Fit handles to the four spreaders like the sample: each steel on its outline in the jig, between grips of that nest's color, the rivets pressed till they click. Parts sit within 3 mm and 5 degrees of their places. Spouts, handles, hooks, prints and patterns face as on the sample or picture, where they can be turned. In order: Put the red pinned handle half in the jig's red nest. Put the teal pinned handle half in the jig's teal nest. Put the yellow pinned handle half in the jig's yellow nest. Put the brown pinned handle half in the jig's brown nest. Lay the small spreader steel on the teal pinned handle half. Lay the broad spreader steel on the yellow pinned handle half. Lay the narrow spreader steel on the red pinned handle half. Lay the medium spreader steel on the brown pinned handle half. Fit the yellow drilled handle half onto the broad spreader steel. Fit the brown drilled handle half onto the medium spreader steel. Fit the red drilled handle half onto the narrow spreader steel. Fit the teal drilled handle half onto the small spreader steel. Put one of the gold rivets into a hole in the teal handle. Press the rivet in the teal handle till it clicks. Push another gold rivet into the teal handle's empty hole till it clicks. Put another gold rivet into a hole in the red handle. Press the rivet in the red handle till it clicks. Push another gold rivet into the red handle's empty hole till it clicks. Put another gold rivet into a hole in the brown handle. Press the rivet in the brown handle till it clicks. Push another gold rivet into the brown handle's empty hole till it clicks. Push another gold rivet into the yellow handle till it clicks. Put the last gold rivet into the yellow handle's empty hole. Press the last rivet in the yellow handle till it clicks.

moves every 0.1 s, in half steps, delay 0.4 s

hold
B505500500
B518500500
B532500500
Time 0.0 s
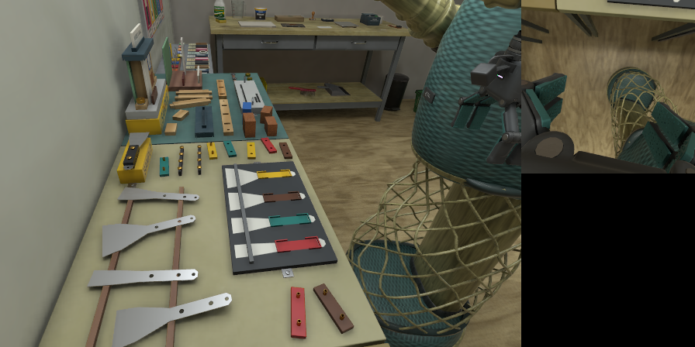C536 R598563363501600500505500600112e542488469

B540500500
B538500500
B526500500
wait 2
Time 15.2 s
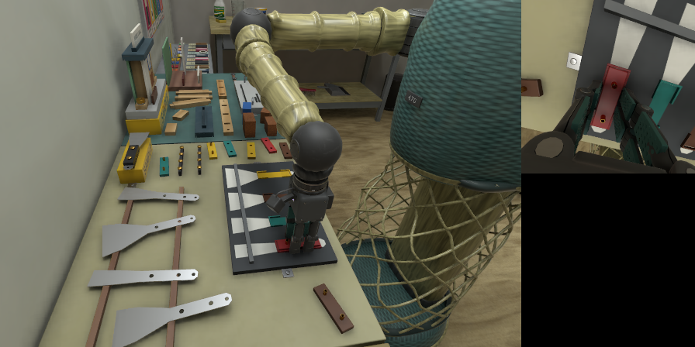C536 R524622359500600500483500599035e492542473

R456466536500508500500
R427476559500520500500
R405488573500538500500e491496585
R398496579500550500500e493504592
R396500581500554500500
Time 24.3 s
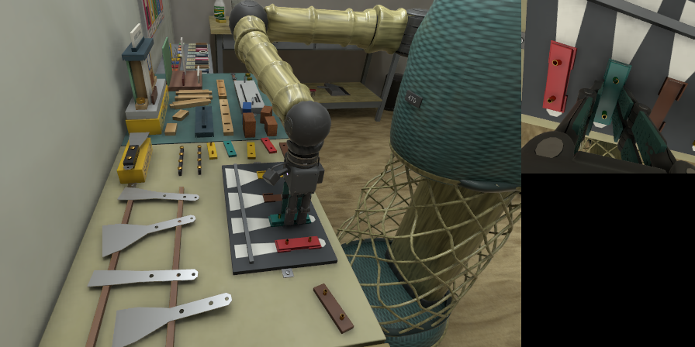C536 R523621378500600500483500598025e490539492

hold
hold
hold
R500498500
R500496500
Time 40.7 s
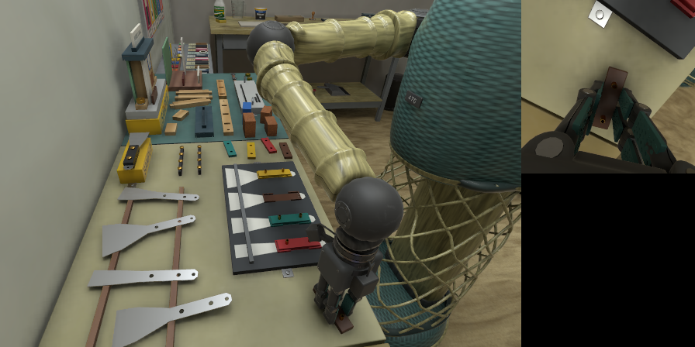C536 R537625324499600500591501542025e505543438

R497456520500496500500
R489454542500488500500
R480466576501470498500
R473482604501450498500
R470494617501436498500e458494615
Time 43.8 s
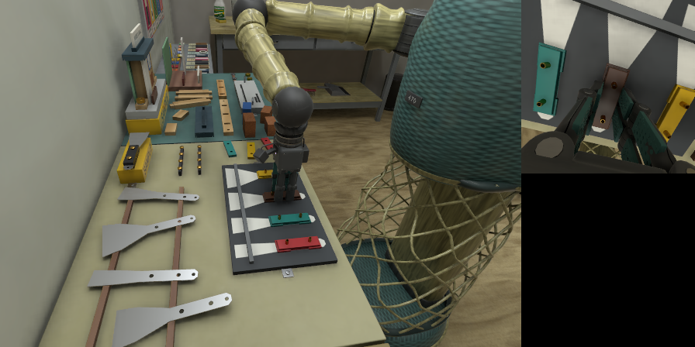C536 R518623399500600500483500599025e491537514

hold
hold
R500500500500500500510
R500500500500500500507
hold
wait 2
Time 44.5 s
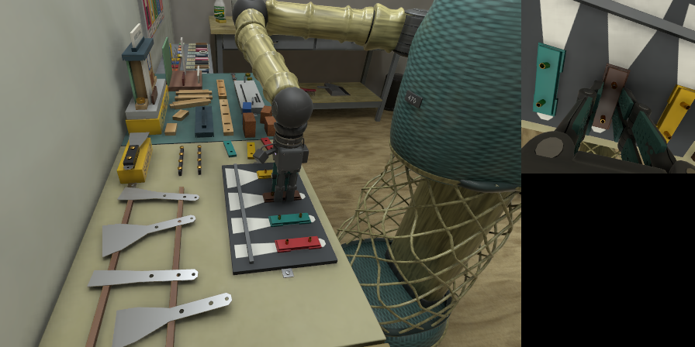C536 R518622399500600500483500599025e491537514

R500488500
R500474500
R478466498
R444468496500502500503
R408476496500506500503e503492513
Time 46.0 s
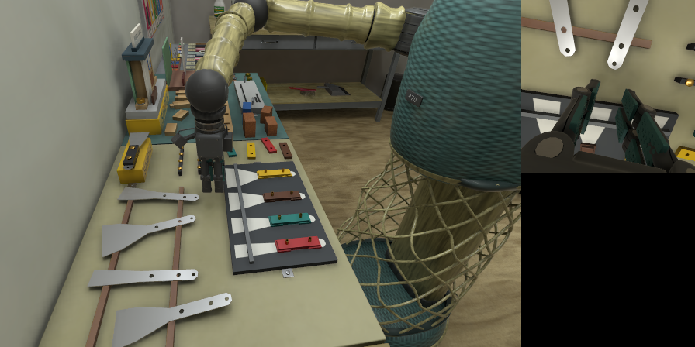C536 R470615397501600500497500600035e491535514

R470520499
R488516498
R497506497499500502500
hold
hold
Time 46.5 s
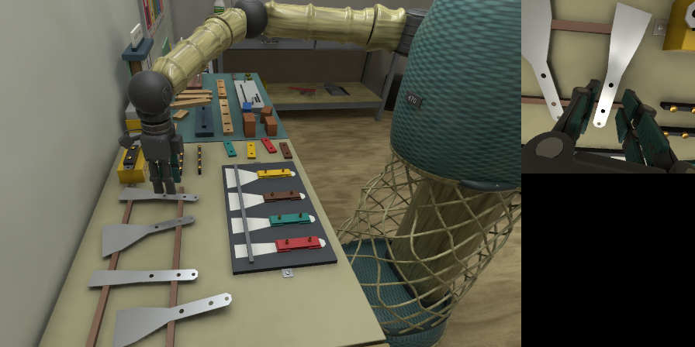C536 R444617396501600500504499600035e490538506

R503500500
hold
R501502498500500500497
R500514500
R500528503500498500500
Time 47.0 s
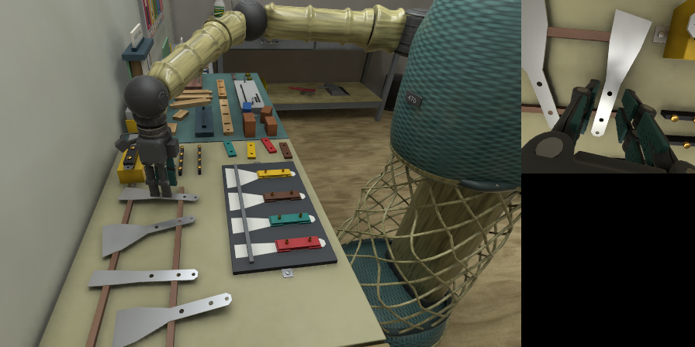C536 R442619396500600500504500600035e490540505

R500530503
R500520503
R500508500
R501502498500500500483
hold
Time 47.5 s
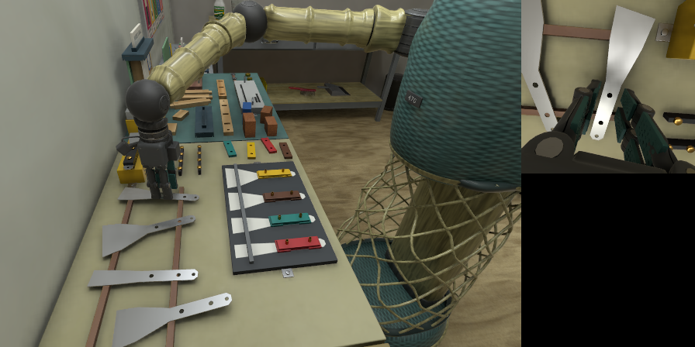C536 R442622397500600500504500600032e490541505

R500500500
hold
R500496500
R503480500
R514464496
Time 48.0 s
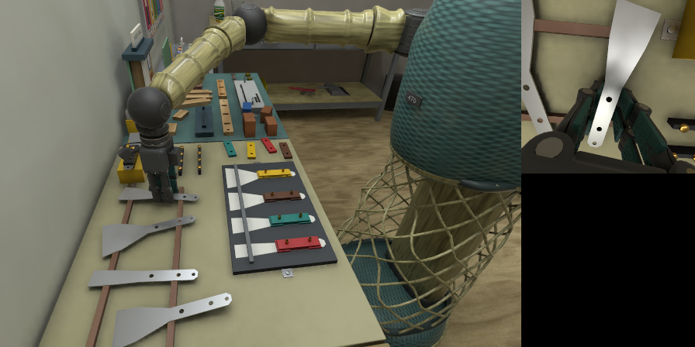C536 R442625397500600500504500600024e490543505

R544460487500498500500
R579466479502494501500
R605480472502492501500
R620492466500490500500e500494500
R627500466500488497500
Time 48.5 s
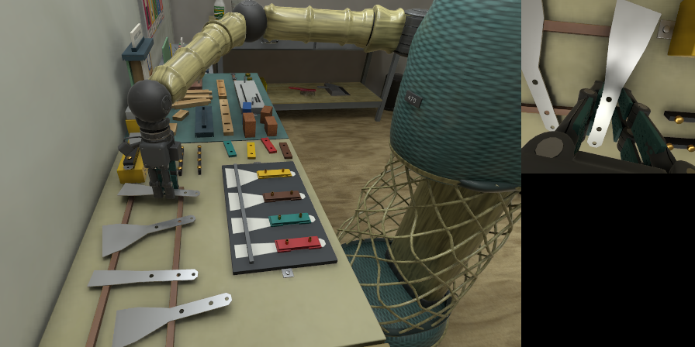C536 R446619396500600500503500600024e490539506

R627502466500488497500
R628500465501488498500
R627500463501488498500e499498466
R621500464501488498500e499500466
R609502470500490497500e500500462
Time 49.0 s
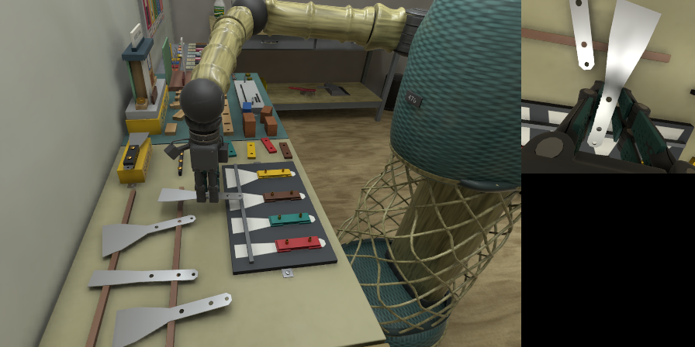C536 R478617387499600500493500600024e490535505

R593502474498492499500e500502464
R572502481e501504470
R547506486500498500500
R523508493
R510504498
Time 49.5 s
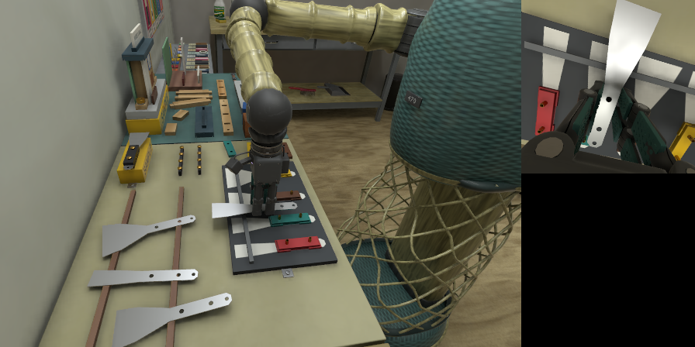C536 R509617379500600500484500599024e490535496

R504502498
hold
hold
hold
R502502501
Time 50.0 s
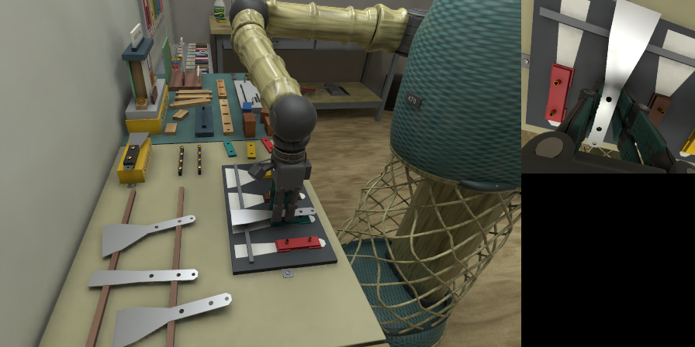C536 R516618377500600500483500599024e490535492

R503506500
R501508498
R501508498
R500508500
R500500500500500500500
hold
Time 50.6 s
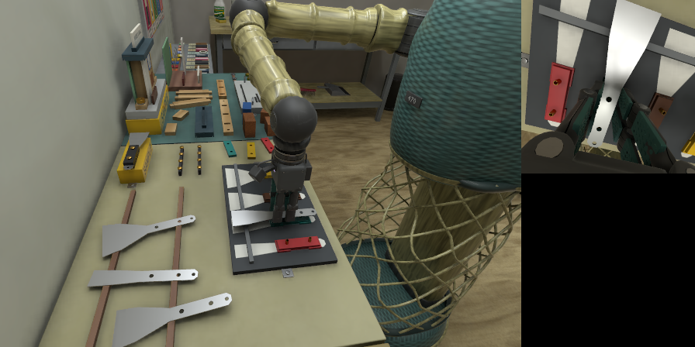C536 R516619377500600500483500599024e490536492

hold
hold
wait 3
R500496500
hold
R500496500
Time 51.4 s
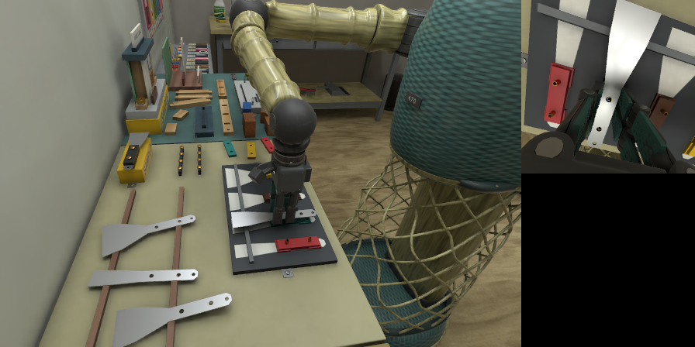C536 R516620377500600500483500598024e490536492

hold
R500500503
R500506503
R500508500
R501508498
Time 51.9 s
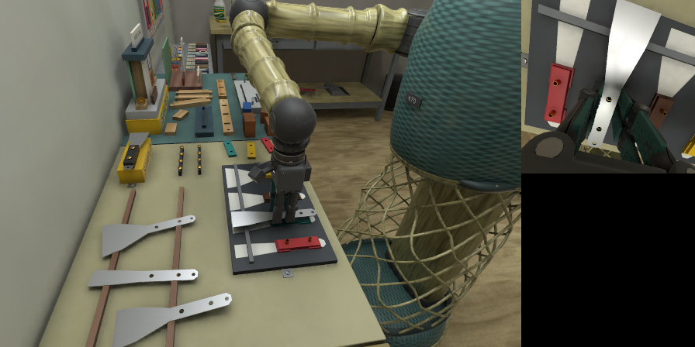C536 R516619377500600500483500598024e490536492

R501508498
R500508500
R500508500
R500508500
R500500500
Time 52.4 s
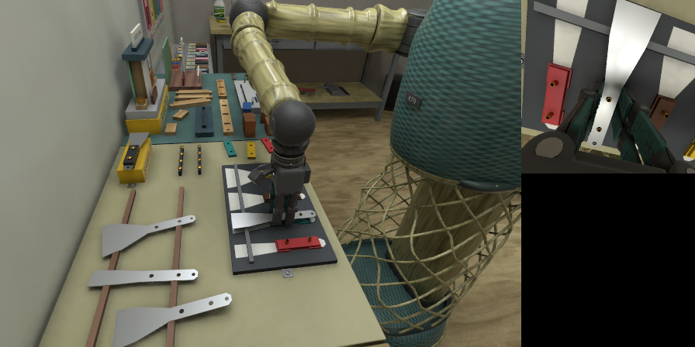C536 R516621377500600500483500598024e490536492

hold
hold
hold
hold
hold
R500500500500500500510
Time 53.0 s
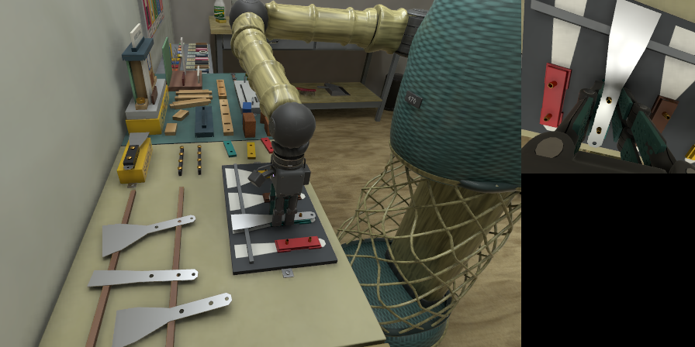C536 R516622377500600500483500598024e490537492

R500500500500500500507
hold
R500488500
R498474499500500500503
R475468496
R445472495500498500500
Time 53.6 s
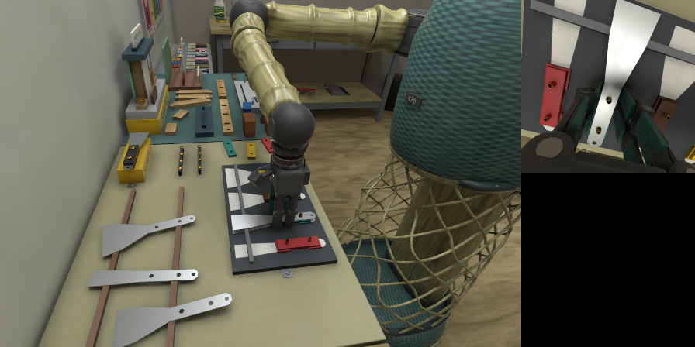C536 R516622377500600500483500598031e490537492

R412480491500492500500
R388490489500488500500e500504500
R376496488499486502500e499512494
R375500487499486502500e499514492
R375498487499486502500e499514482
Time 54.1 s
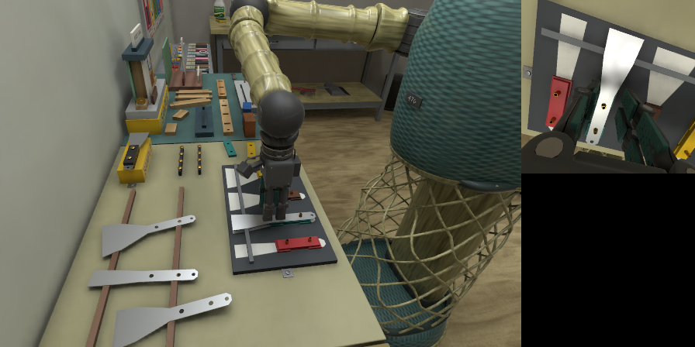C536 R507616376500600500481500598034e490534493

R375500487500486503500
R379502487500486503500
R386500488500488503500
R405504490500492503500
R425510494499494502500
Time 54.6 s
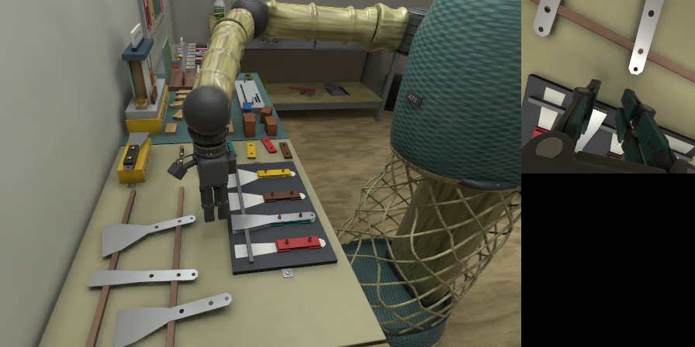C536 R474615373501600500469500595034e490536491

R453516495
R474520497
R491514498500500503500
R498506499
hold
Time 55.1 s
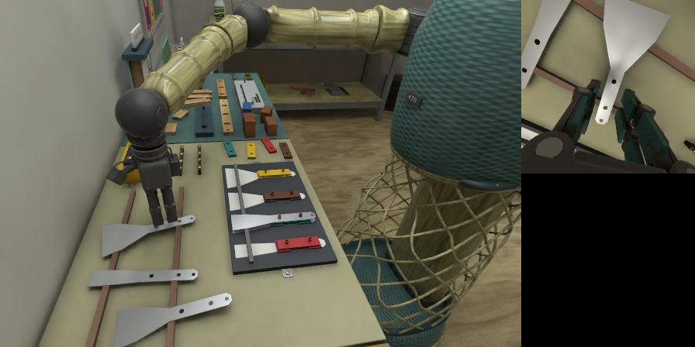C536 R448616370501600500460501592034e491539482

hold
R501514498
R501526498
R501530498
R500524500
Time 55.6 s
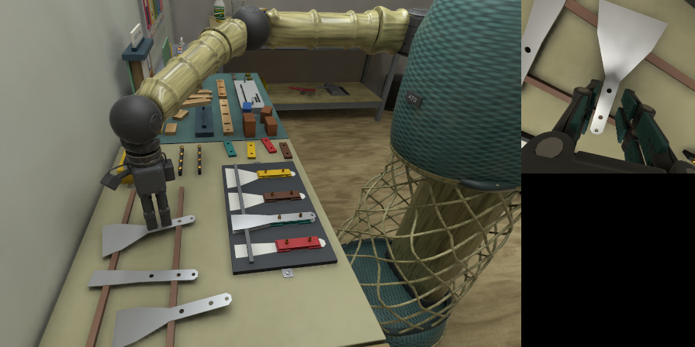C536 R445619370500600500460500592034e491541480

R500514500
R500502500500500500481
hold
hold
hold
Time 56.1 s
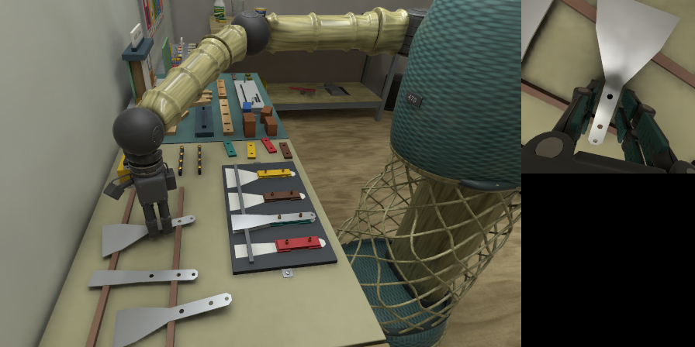C536 R445625370500600500460500592034e492544479

R500496500
R502484501
R508468506
R528460523500502500500
R550462540500504500500
R571476562500508500500e494480590
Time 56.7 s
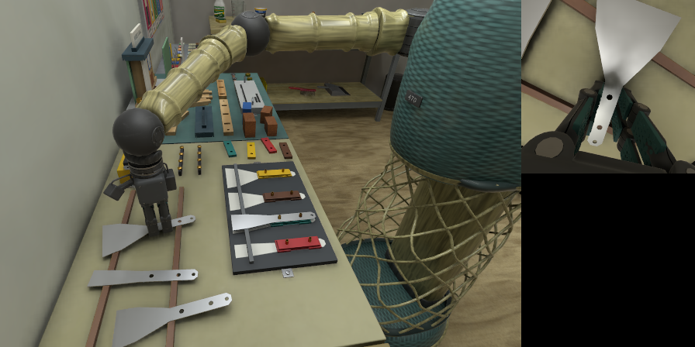C536 R445625370500600500460500592024e492544479

R588490576500510500500e497486600
R594498581500512497500e499488600
R597498581500512497500e505486596
R597500581501512498500e508486592
R598504582503512497500e511494586
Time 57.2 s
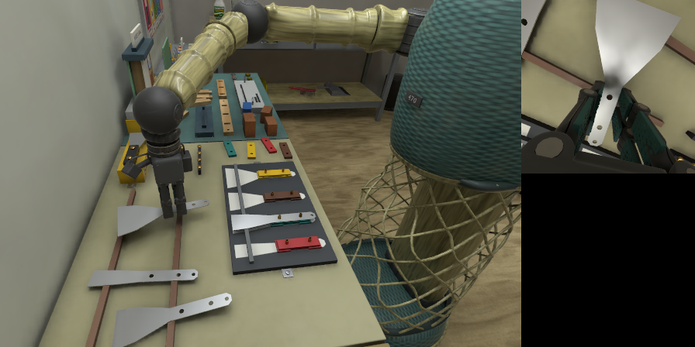C536 R455617378499600500463500593024e490538492

R594496581501512498500e513490583
R595500579501512498500e515494577
R589502574500510497500e517496575
R580502567500508497500e517498565
R566502555501506498500e514500553
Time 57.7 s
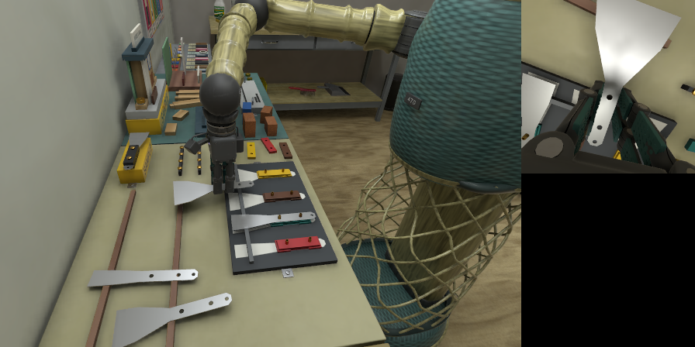C536 R481616400499600500474500597024e492534518

R553506543501504498500
R536506526
R520510516
R508506506
hold
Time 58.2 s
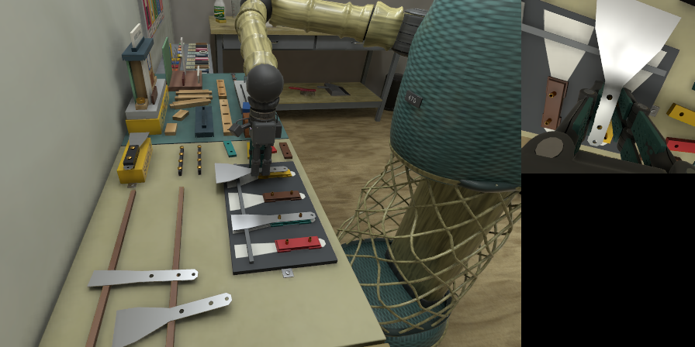C536 R503617419499600499482500598024e496534537

hold
hold
R502502501
R502508501
R502510501
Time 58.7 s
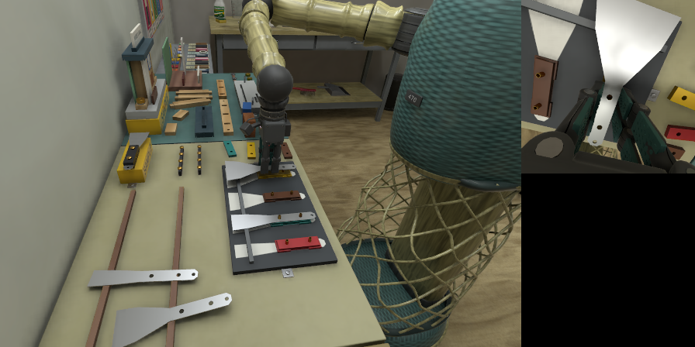C536 R509618423500600500483500599024e497534541

R500508500
R500508500
R500498500
hold
hold
hold
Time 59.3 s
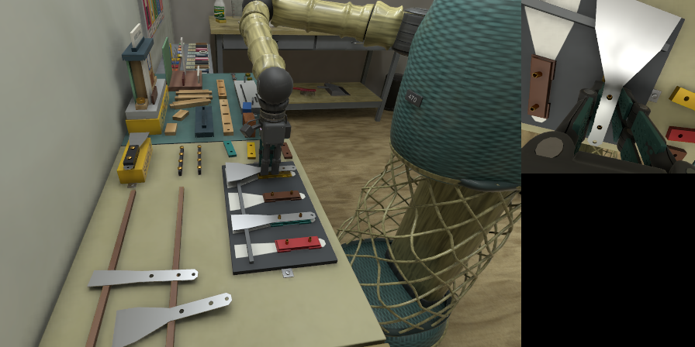C536 R509620424500600500483500599024e497535541

R501498498
hold
hold
hold
hold
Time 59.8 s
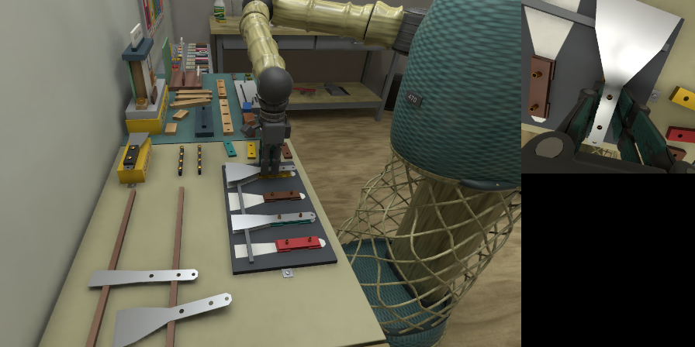C536 R509620424500600500483500599024e497534541

R500498497
R499498494
R499502494
R500506497
R501510498
R500500500
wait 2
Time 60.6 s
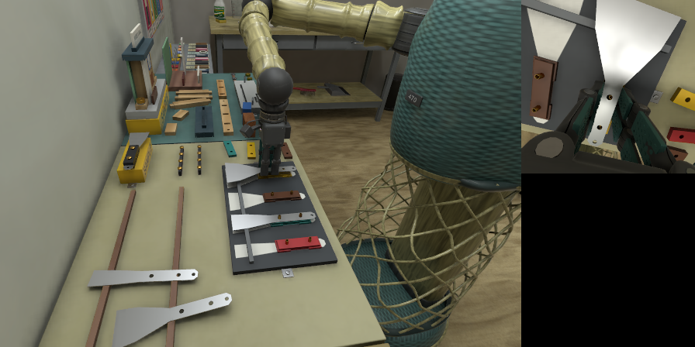C536 R509620423500600500483500599024e497534540

hold
hold
hold
hold
R501498498
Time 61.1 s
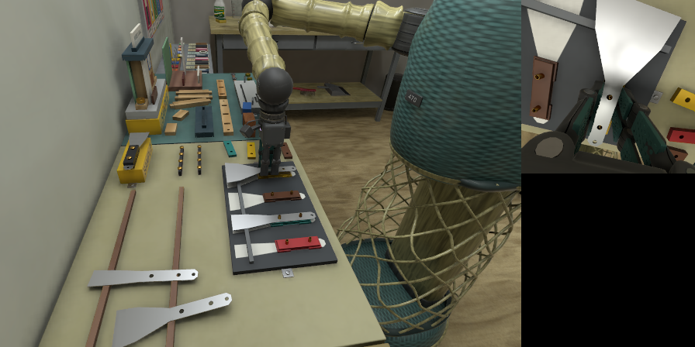C536 R509620423500600500483500599024e497534540

hold
hold
hold
R501502498
R501504498
R500508500
R500512500
R500500500
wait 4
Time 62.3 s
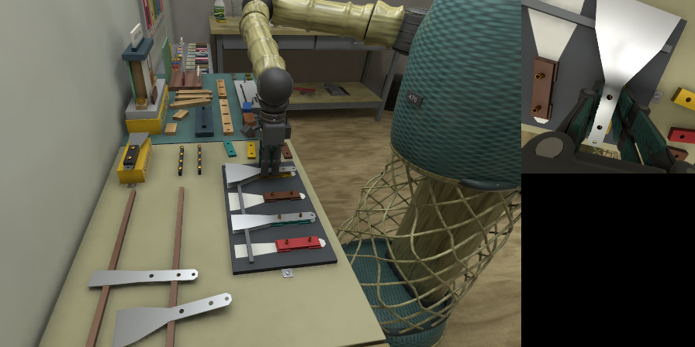C536 R509620423500600500483500599024e497534540

hold
R500498500
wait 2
R500498500
R499500502
R500504500
R500508500
R500500500
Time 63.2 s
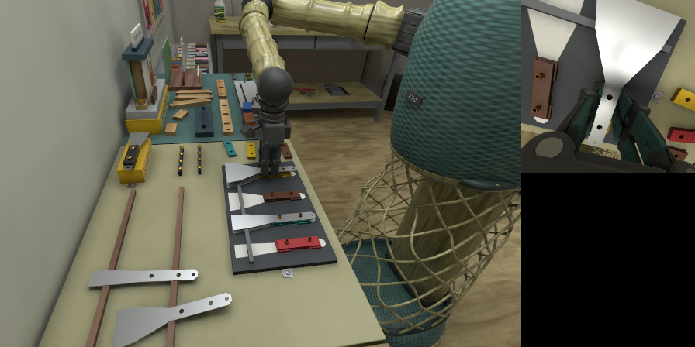C536 R509619423500600500483500599024e497534540

hold
hold
hold
hold
hold
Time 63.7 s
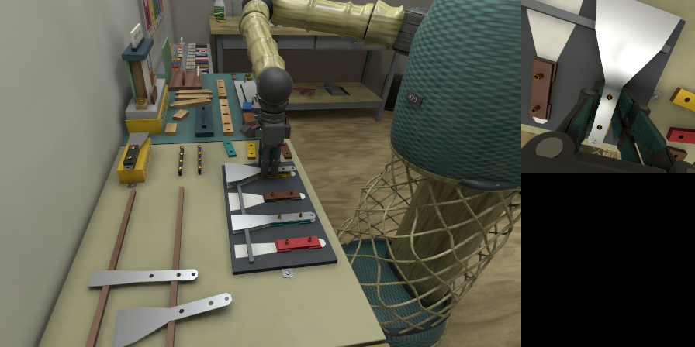C536 R508620423500600500483500599024e497534540

hold
R501498498
hold
R501498498
R503498500
R503500500
R503504500
R501508498
R500510500
R500500500
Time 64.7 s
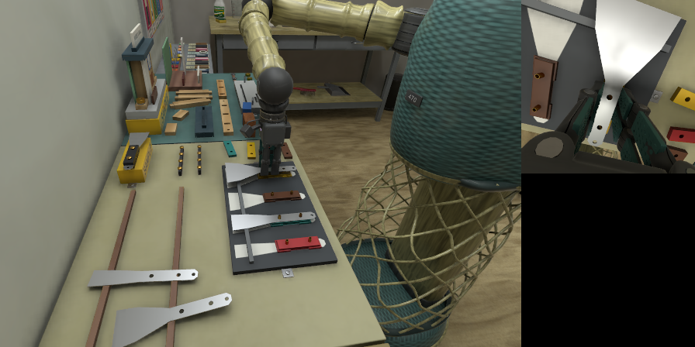C536 R509619423500600500483500599023e497534540

hold
hold
hold
hold
hold
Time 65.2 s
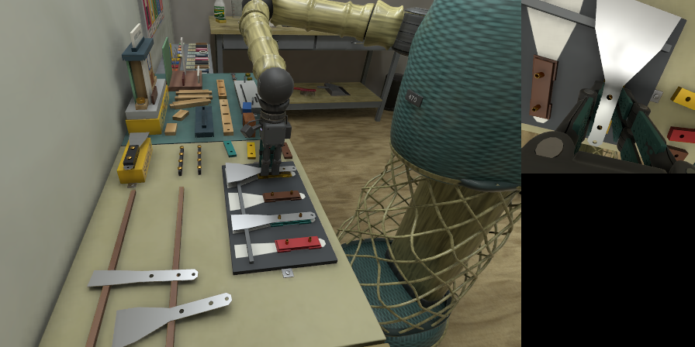C536 R509620423500600500483500599023e497533540

hold
R501498498
hold
R500496500
R499498502
R499502502
R500508500
R500510500
R500500500
hold
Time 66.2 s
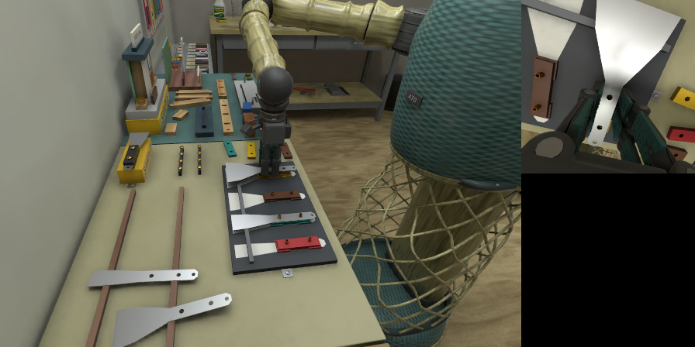C536 R509619423500600500483500599023e497533540

hold
hold
hold
hold
R501498498
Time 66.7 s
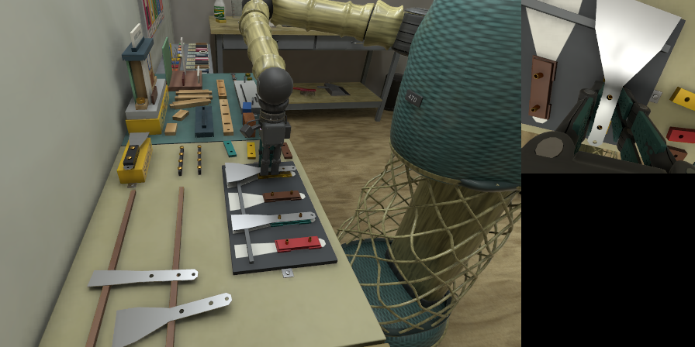C536 R509620423500600500483500599023e497533540

hold
R500496500
hold
R499498502
R500504500
R500506500
R500508500
R500508500
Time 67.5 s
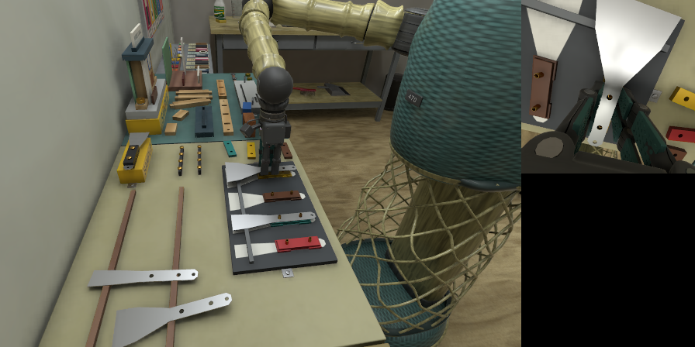C536 R509619423500600500483500599023e497533540

R501508498
R501508498
R500508500
R500508500
R500498500
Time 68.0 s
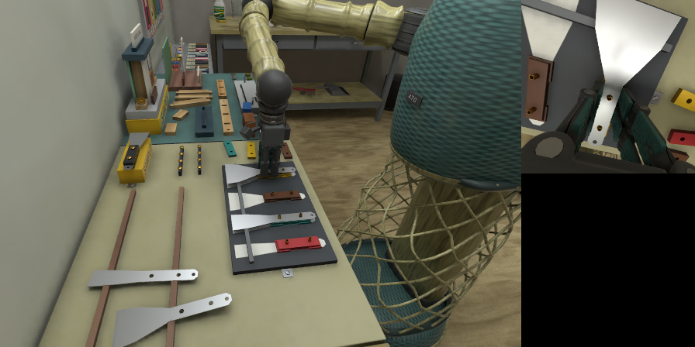C536 R509621424500600500483500599023e497534540

hold
hold
hold
hold
hold
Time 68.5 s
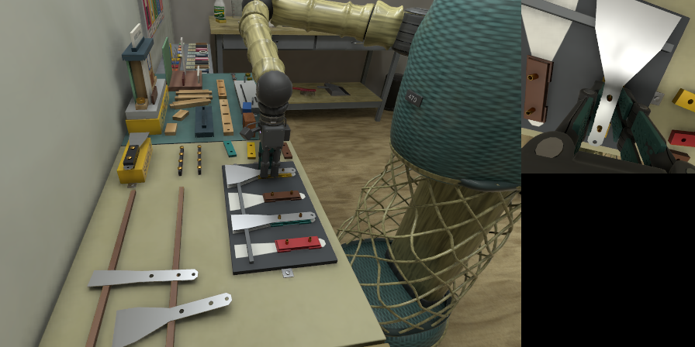C536 R508622424500600500483500599023e497534540

R501500498500500500510
R501500498500500500507
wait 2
R500492500
R500476497
R488468480500500500504
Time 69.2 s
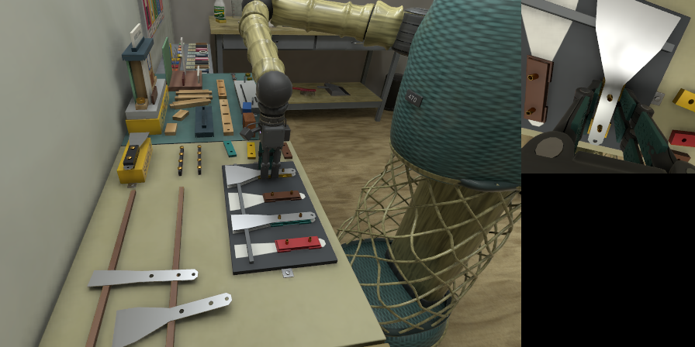C536 R509622423500600500483500599031e497534540

R469470452
R449480423
R438490401502502501500e477502404
R433496392502504501500e478510400
R428500391500504500500e482514395
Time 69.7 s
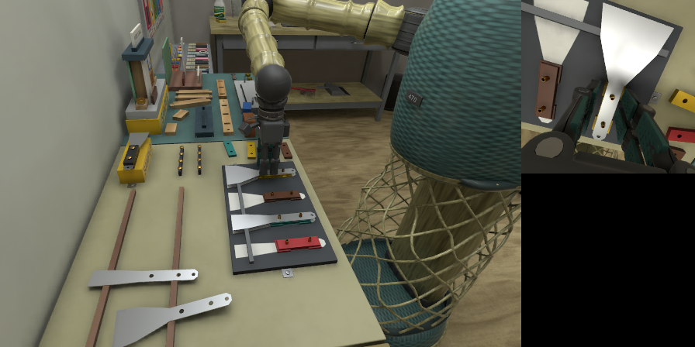C536 R505616419500600500483501599035e496531536

R427500390499504502500
R428502388499504502500
R428500388499504502500
R428498388497504503500
R427500390497504503500
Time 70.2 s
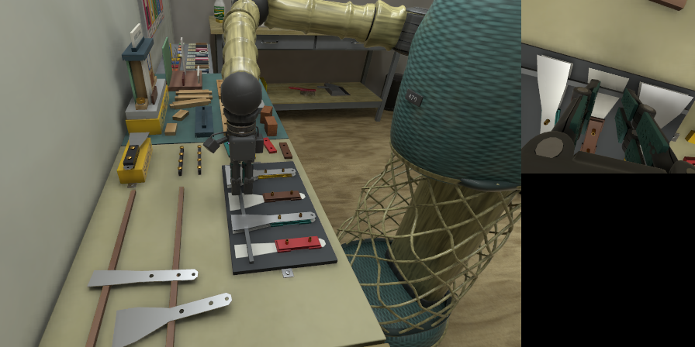C536 R487615390501600501486499599035e491532508

R428500391499504502500
R430500392500504503500
R433500398499504504500
R443504411
R452510428
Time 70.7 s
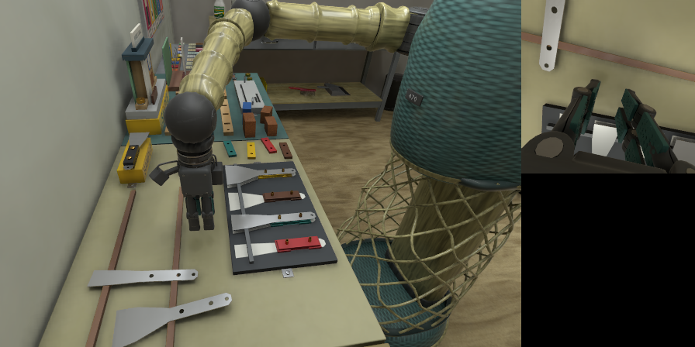C536 R467615360502600500490500599035e492536476

R466516450
R481518472
R492514491
R497508500
R500504500
